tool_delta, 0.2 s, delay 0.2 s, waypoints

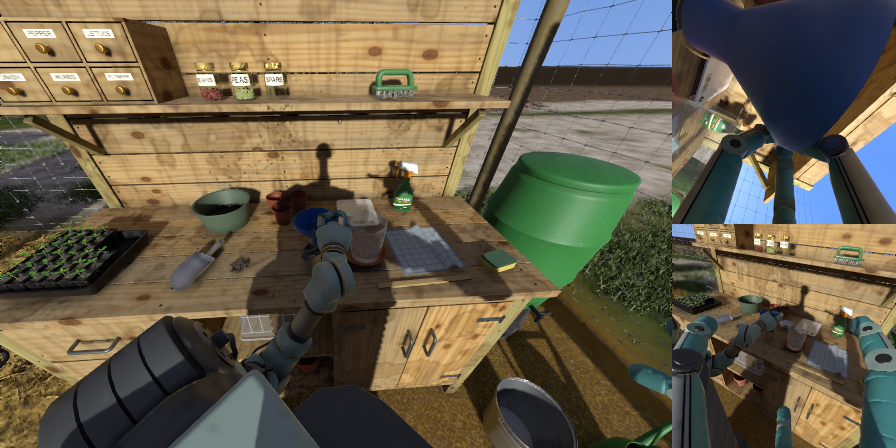R 274 156 96, -49 21 85, 83 40 38, 142, tips 0 -82 147, 71 41 147, -71 41 147. L -3 358 542, 2 -1 100, -89 -46 1, 0, tips 0 6 146, 8 -5 147, -6 -3 146. Camera 558, 0 58 81, 100 0 0

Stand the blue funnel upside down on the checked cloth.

R500500500 L489497510504510524517t500483489i475515481m523512482
